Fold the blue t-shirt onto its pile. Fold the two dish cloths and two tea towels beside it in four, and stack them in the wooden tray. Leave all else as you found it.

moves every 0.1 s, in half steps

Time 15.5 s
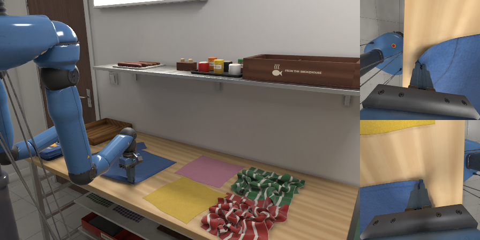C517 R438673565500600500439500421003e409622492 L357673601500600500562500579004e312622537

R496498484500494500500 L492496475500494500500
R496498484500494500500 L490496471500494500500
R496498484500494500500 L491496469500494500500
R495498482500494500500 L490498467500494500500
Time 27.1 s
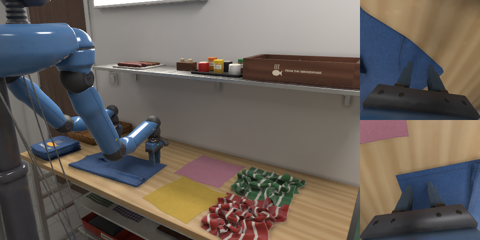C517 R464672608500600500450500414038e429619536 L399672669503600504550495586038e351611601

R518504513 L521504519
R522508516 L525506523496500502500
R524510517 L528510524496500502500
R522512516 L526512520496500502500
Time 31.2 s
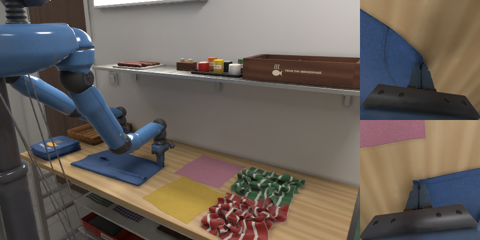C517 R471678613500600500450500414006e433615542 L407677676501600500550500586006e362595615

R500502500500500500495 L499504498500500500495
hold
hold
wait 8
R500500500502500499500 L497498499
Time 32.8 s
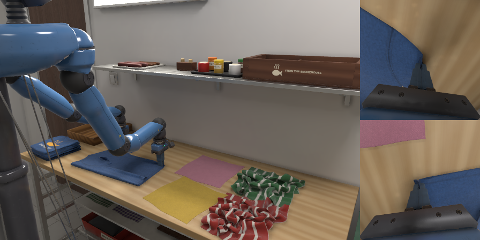C517 R471676613501600502450502414004e433616541 L407674675501600501550498586004e359600611

R497484495504500498500 L493466486504500498500
R497484495505500497500 L489466483505500497500
R497484495505502497500 L488466481505500497500
R497486495507502496500 L487466480505500497500
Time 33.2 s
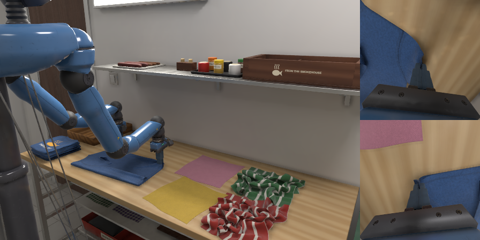C517 R470673612503600505450506414004e431618538 L405667671503600505550494586004e355607604

R496488493508500494500 L485464476507500496500
R494488492508500494500 L483466471509500495500
R493488490509500495500 L482468469509500495500
R495490489511500495500 L480472465511500495500
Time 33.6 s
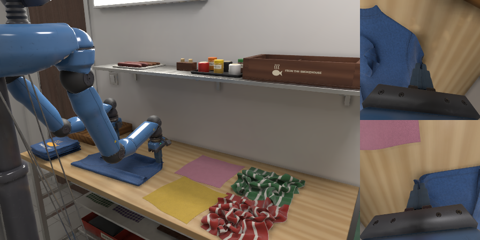C517 R469670610507599512450514414004e428620533 L401659665507599512550487585004e349614596

R495492489512500494500 L478476462512500492500
R494492488514500493500 L475478456513500491500
R493492486517500489500 L471480452516500492500
R490492485517500489500 L469484448516500492500
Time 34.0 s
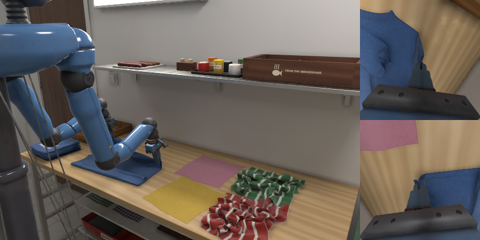C517 R467668607514596524452528417004e423624524 L395654654514596524549472583004e340622583

R489494483517500489500 L471490447515500490500
R491498482518500491500 L470498450517500489500
R492502484518500491500 L470508450518500491500
R493504486515500490500 L472516449516500492500
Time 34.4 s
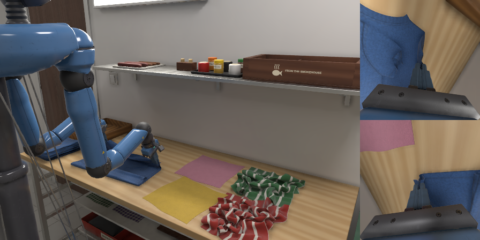C517 R466668604520592535454540421004e418627513 L389653644520592534546460579004e328627567

R491506487515500490500 L473522451515500490500
R491506487518500491500 L472526454517500489500
R491506487518500491500 L473526456518500491500
R494506488513500491500 L476526458516500492500
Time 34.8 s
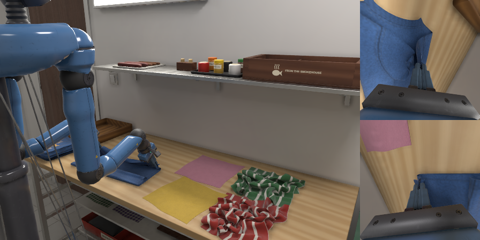C517 R463669600527584547458554427004e412628503 L382659633527584547543446573004e313627551

R495506489512500492500 L478528462513500491500
R495506491512500494500 L479530464513500491500
R496508493512500494500 L480530465513500491500
R496506493511500495500 L483528471512500494500
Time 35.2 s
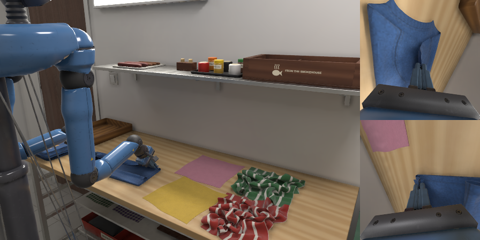C517 R463671598531578554461562432004e409627496 L377666625532577555539436567004e300623540

R495504496509500495500 L486524478511500495500
R496504497507500496500 L492520484506500495500
R499504498504500495500 L495514491505500497500
L497506495
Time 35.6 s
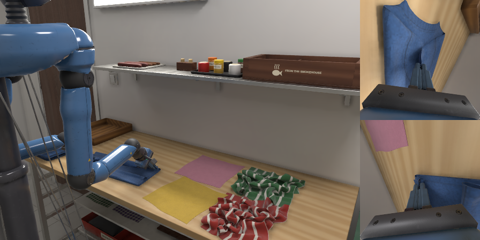C517 R462672598533575557463566435004e407627492 L376670622534573559537432563004e294621537

L499502498
hold
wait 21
R500500500500500500510 L500500500500500500510
R500500500498500501504 L501500502498500501504
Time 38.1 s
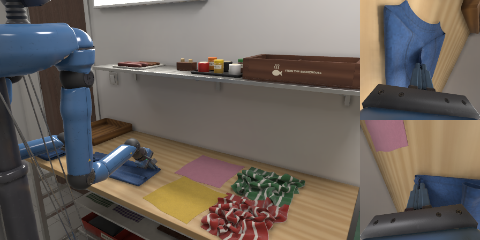C517 R462672598533575557463566435004e407627492 L376670621534573559537432563004e293621537

R501502502497500504508 L501502502495500503508
R501502502496500505500 L501504502495500503500
R500502500495500503511 L500502500495500503509
R499502498491500505500 L496502497491500505500
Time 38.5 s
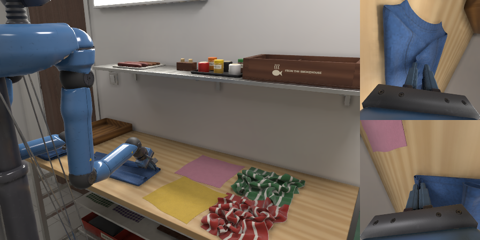C517 R462672598531578555461563433012e408627494 L376671622533576556538435566019e295622538

R498502496486500507511 L496502497488500506506
R497502495484500508500 L497502495486500507500
R497504495485500510503 L496500493487500509504
R496504493485500510500 L495502491487500509500
